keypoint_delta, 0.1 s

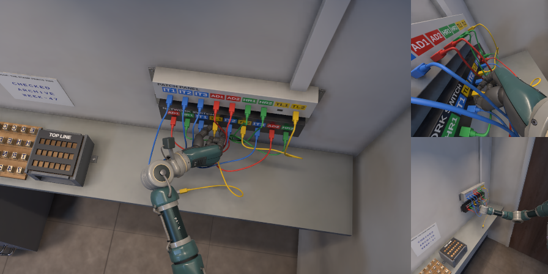R 26 1019 442, 23 38 90, 97 1 -25, 2, tips 14 36 124, 16 61 125, 6 44 69, -10 40 60, -22 40 54. Base. Camera 2076, 0 93 38, 100 0 0

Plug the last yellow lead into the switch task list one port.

R498497491491499502510499498t502491501i499503500m500500504r500500506l500499505 B500500500
